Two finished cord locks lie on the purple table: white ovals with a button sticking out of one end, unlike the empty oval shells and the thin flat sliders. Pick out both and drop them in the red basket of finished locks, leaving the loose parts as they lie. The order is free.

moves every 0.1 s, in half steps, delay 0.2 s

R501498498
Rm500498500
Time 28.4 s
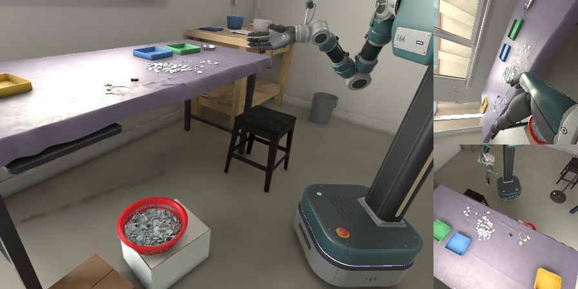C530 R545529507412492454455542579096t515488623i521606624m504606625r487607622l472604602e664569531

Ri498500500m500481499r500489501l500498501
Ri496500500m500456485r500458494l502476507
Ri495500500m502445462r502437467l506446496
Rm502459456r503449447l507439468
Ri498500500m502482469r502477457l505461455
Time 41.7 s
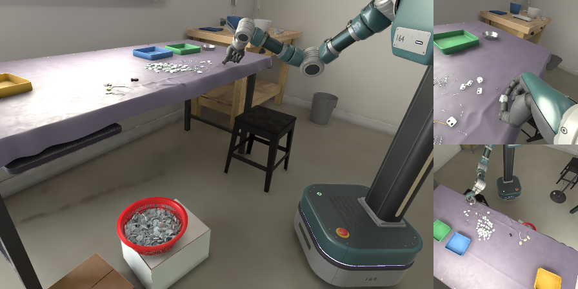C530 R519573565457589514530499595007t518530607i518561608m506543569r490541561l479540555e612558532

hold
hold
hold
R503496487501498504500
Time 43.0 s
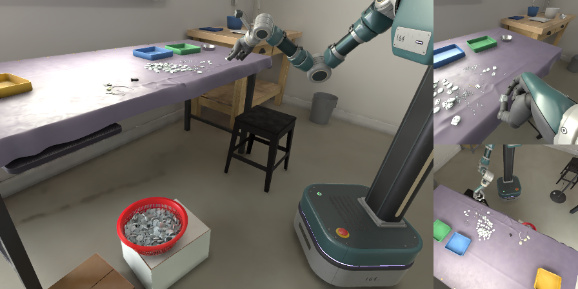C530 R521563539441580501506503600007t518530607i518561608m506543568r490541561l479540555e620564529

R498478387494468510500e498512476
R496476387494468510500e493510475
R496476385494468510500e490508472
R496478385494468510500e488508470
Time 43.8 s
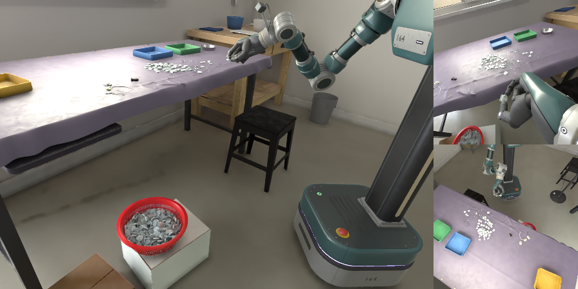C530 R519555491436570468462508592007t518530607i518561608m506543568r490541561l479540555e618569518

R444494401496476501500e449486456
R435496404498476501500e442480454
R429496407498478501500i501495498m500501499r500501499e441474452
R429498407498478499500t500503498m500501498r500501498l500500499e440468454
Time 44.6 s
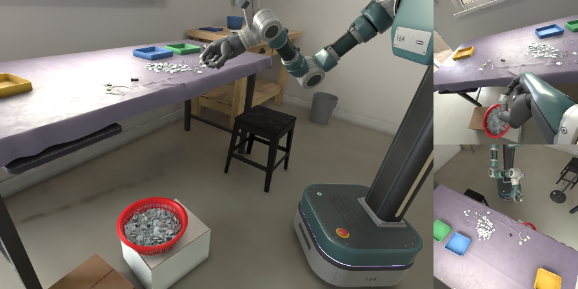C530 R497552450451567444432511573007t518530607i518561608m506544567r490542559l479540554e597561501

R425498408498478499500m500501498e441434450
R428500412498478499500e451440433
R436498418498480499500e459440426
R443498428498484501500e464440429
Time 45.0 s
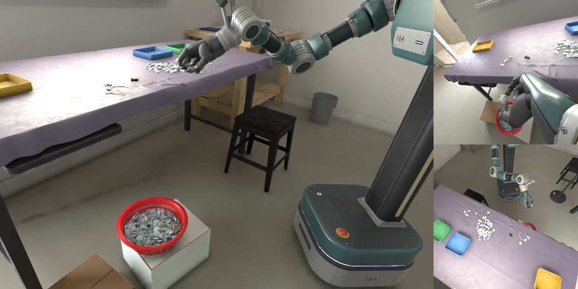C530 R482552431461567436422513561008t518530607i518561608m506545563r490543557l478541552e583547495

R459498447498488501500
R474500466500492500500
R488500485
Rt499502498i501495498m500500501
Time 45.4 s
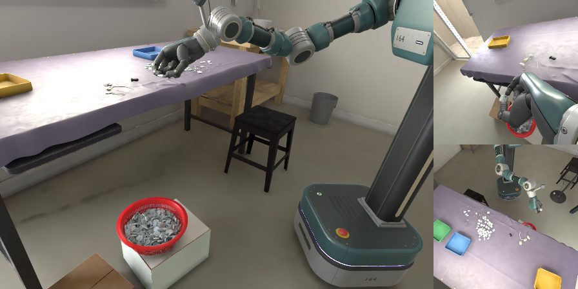C530 R471552416470566431415514551008t518530607i518561608m506545563r490543557l478541552e576536482

Rt499501498i501496498m500499502r500499501l501500501
Rm500499503r500499502l501499502
Rm500499503r500499503
Rm500500503l500499502
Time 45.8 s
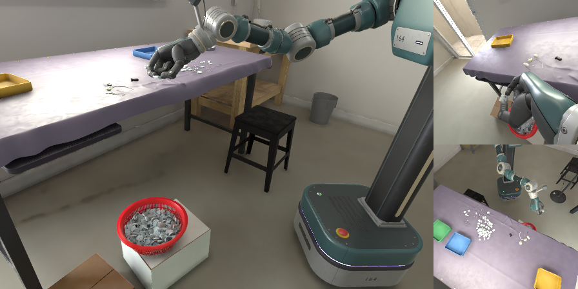C530 R469552414471566431414514550008t518530607i518561608m506545564r490543557l478541552e575533479

hold
R502504499
R502514499e499512498
R503526497e499526498
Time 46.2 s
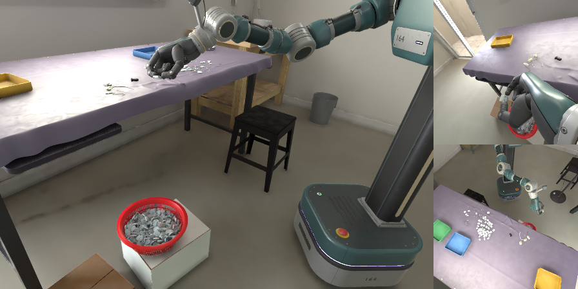C530 R469552415471566431414514550008t518530606i518561608m506544567r490542560l478540554e575533479

R503536497e499538498
R502542499e499542498
R502552499e501546498
R502554499e501546498
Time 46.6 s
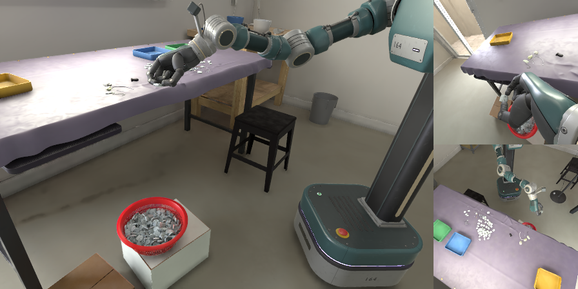C530 R469557414471566431414514550008t518530606i518561608m506544567r490542560l478540554e575538479

R501548498e501544496
R502546499e499544496
R502546499e499544498
R504546499e499546498
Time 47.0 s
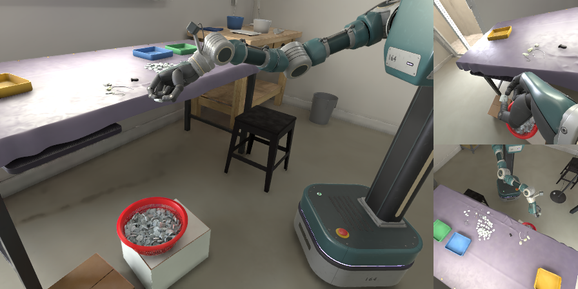C530 R469569414471566431414514550008t518530606i518561608m506544567r490542560l478540554e575548479

R504546499e499546498
R502542499e499544498
R502542499e499542498
R501540498e499540496
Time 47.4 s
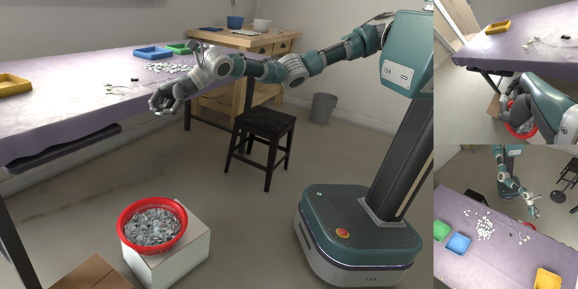C530 R469579415471566431414514550008t518530606i518561608m506544567r490542560l478540554e575557479

R501544498e499542498
R502546499e499546498
R502546499e499546498
R502546499e499546498
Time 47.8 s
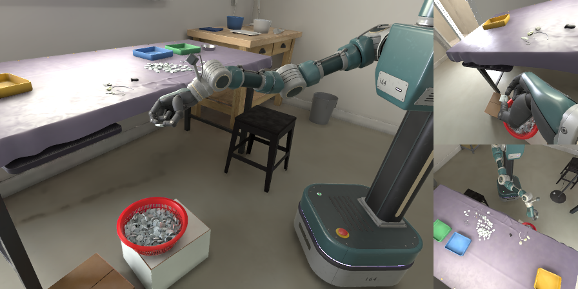C530 R469587414471566431414514550008t518530606i518561608m506544567r490542560l478540554e575566479

R502548499e499546498
R502546499e499546498
R502546499e499546498
R502544499e499546498
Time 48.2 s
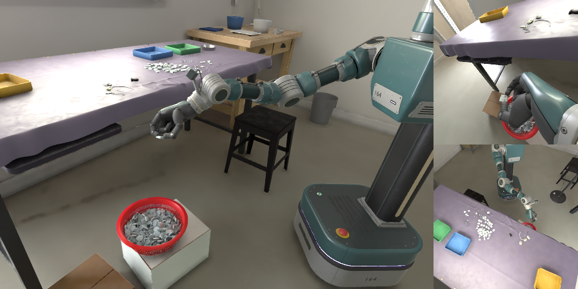C530 R469597415471566431414514550008t518530606i518561608m506544567r490542560l478540554e575576479

R502540499e499544498
R502528499t500501499e498536499
R501516498e498522499
hold
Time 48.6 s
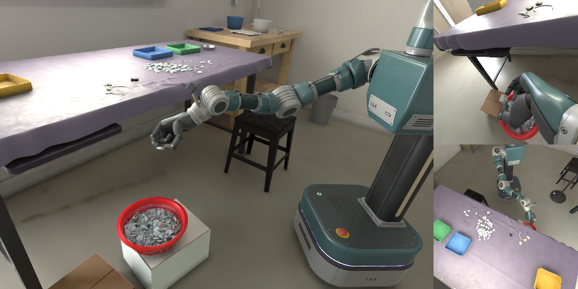C530 R469606415471566431414514550008t518530606i518561608m506544567r490542560l478540554e575586479

hold
hold
hold
hold
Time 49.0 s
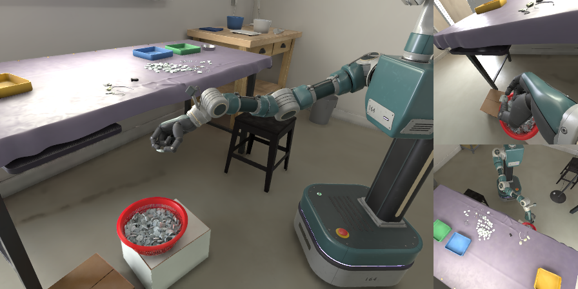C530 R469607414471566431414514550008t518530606i518561608m506544567r490542560l478540554e574589479

R502504499
R502510499e501510498
R502520499e499522498
R502532499e499532498
R502540499e499540498
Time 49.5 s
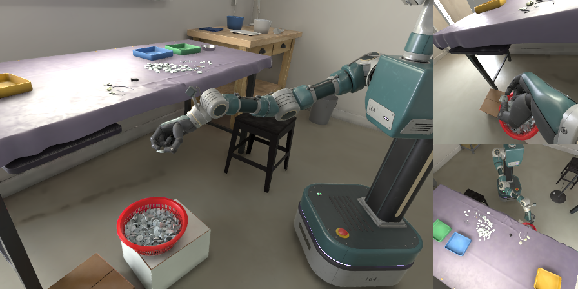C530 R469608415471566431414514550008t518530606i518561608m506544567r490542560l478540554e575589479

R502550499e501546498
R501556498e501550498
R501554498e501548498
R502550499e501548498
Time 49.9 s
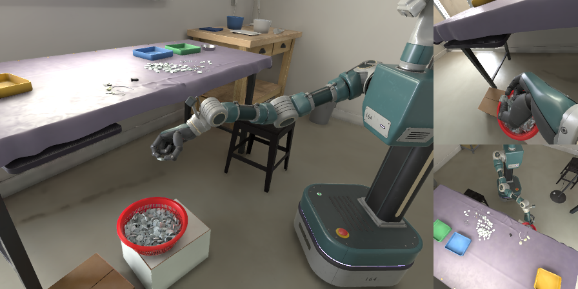C530 R469617415471566431414514550008t518530606i518561608m506544567r490542560l478540554e575597479

R502546499e501546498
R502546499e499546498
R502546499e499546498
R502546499e499546498
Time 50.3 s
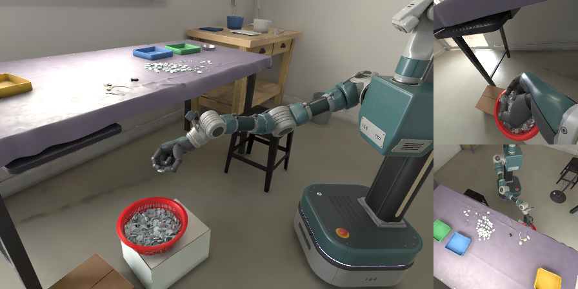C530 R469627415471566431414514550008t518530606i518561608m506544567r490542560l478540554e575607479

R502542499e499544498
R502544499e499544498
R502544499e499544498
R502546499e499544498
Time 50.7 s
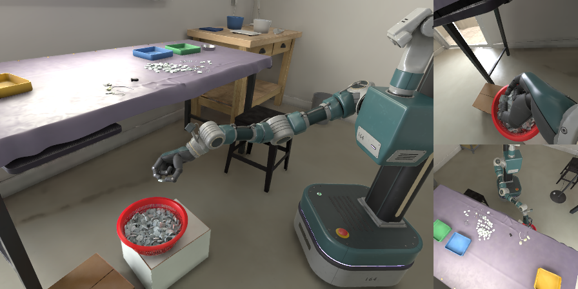C530 R469637414471566431414514550008t518530606i518561608m506544567r490542560l478540554e575617479

R502542499e499542498
R500540500e499540498
R500542500e499542498
R502544499e499544498
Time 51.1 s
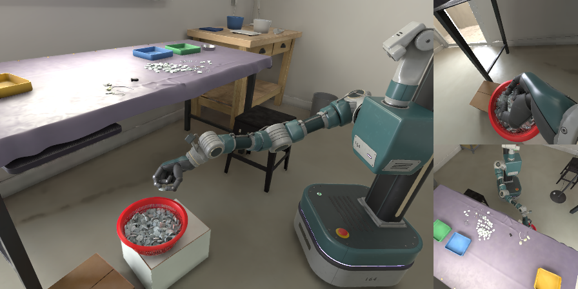C530 R469646414471566431414514550008t518530606i518561608m506544567r490542560l478540554e575626479

R501542498e499544498
R502542499e499544498
R502542499e499544498
R502538499e500542500
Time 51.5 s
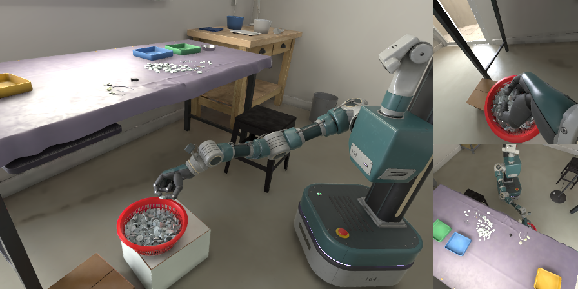C530 R469655414471566431414514550008t518530606i518561608m506544567r490542560l478540554e575634479

R500528500e496536501
R500514500e498522501
hold
hold
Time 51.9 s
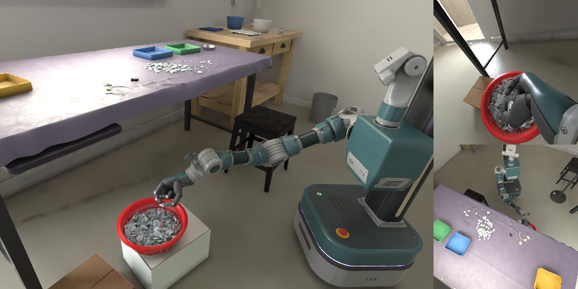C530 R469662414471566431414514550008t518530606i518561608m506544567r490542560l478540554e575643479

hold
hold
hold
R500510500
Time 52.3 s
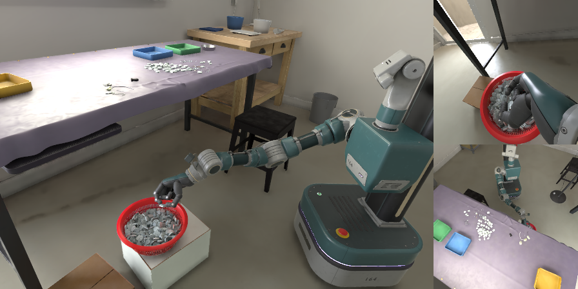C530 R469663415471566431414514550008t518530606i518561608m506544567r490542560l478540554e574644479

R499522502
R497540505
R496550507e502506501
R494558508e501500504
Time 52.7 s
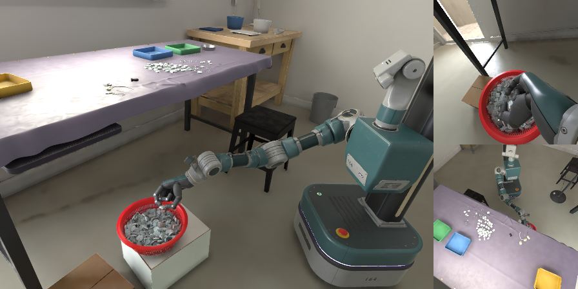C530 R469666415471566431414514550008t518530606i518561608m506544567r490542560l478540554e575644479

R492554510
R494544508
R497532505t501501500i500497499e499498496
R499514502t500501500i500499500
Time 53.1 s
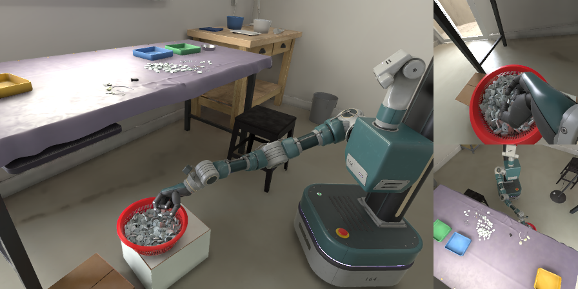C530 R467677417471566431414514550008t518530606i518561608m506544567r490542560l478540554e575645479

R499504502t500499500i500501500
Rt499498500i500502500
Rt500497500i500503500
Rt499495500i499507499m500500503r500500502l500500502
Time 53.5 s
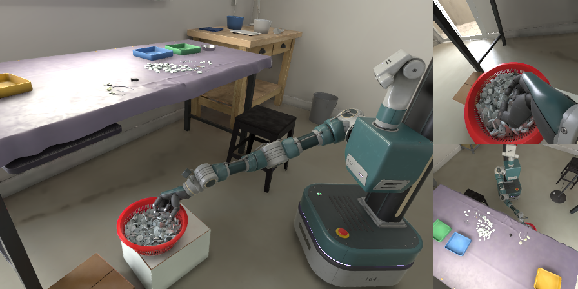C530 R467680417471566431414514550008t518530607i518562608m506544567r490542560l478540554e575645479

Rt499497500m500499505
Rm500499505
Rr500500502l501500502
Rm500500502r500500502
